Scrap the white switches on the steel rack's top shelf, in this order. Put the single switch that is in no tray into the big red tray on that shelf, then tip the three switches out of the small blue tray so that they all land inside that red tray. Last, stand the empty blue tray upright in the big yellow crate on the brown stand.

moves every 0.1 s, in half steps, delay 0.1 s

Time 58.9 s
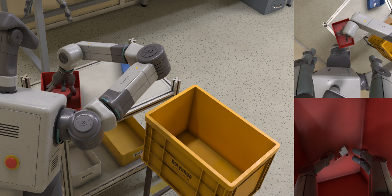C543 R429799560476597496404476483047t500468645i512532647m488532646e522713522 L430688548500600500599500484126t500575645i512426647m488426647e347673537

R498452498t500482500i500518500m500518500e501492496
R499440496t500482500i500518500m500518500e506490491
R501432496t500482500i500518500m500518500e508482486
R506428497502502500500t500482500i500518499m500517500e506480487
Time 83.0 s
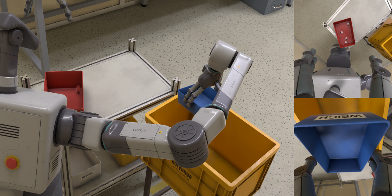C543 R572753524487597520416500445115t500433646i512565647m488565648e544710425 L430688548500600500599500484126t500575645i512426647m488426647e347674537

R509516494514472510500
R509518494512472512500
R511518494512472512500
R507518495510476510500
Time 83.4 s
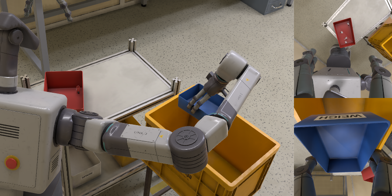C543 R574757523476594525427500431115t500433646i512565647m488565648e545713424 L430688548500600500599500484126t500575645i512426647m488426647e347674537

R504516497508480509500
R500512498505484507500
R500508498505488503500
R498502498502494502500
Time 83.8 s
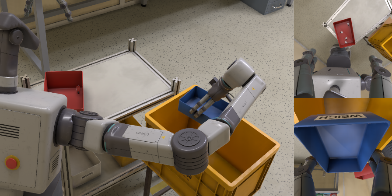C543 R575761523467591526438499422115t500433646i512565647m488565648e547716426 L430688548500600500599500484126t500575645i512426647m488426647e347674537

hold
hold
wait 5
R497506496
R495516497
